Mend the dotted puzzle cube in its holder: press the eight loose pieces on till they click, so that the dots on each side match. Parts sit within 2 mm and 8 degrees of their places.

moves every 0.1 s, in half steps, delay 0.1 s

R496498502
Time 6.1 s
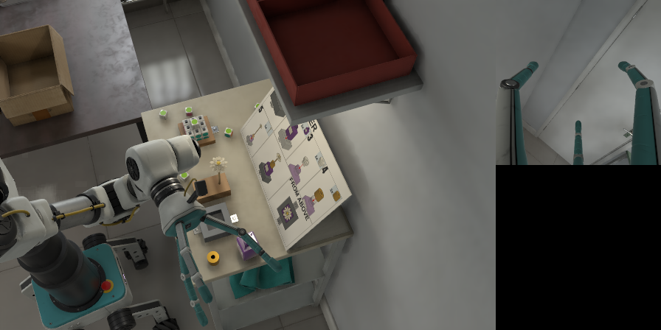C561 R490723308554507416417490446175t500404700i583548700m417548700e413796387

B500500504
B500500513
B500500526
B500500538
R496496502 B500500549
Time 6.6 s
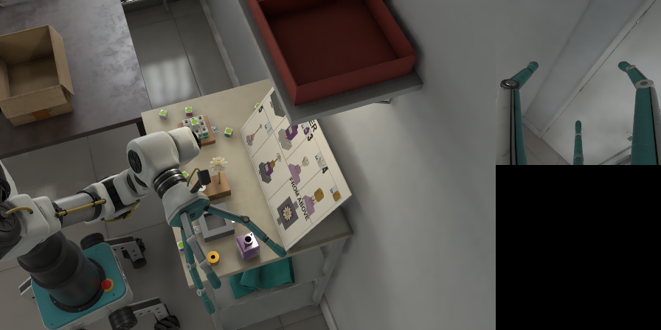C561 R494723319560507420421490440175t500404700i583548700m417548700e412796392

B500500559
B500500567
B500500572
B500500574
B500500574
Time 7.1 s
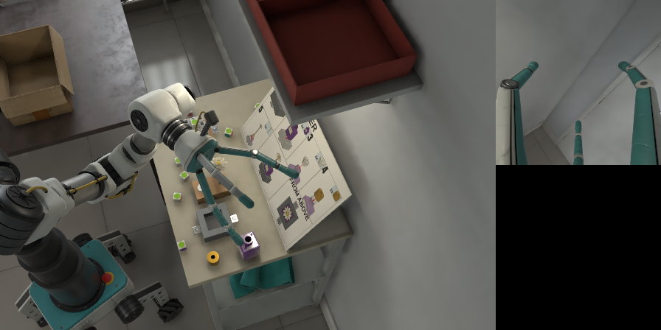C561 R504723358578507438439490422175t500404700i583548700m417548700e406796408

B500500572
B500500568
B500500561
B500500551
B500500541
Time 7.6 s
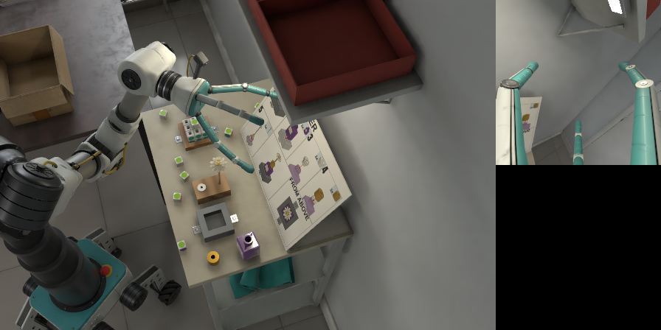C561 R504723397591507459459490409175t500404700i583548700m417548700e397796422

B500500529
B500500516
hold
hold
hold
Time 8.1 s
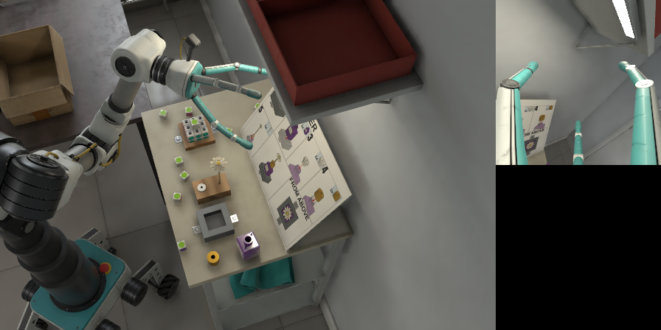C561 R503723406593507464465490407175t500404700i583548700m417548700e395796425

hold
hold
R498496510496502498500t500502500i498499500m502499500e514504493
R503492522490504498500t500508500i493496500m507496500e531512486
R510486544478506495500t500512500i490494500m510494500e563520471
R515478561468508492500t500511500i490495500m510495500e588524458
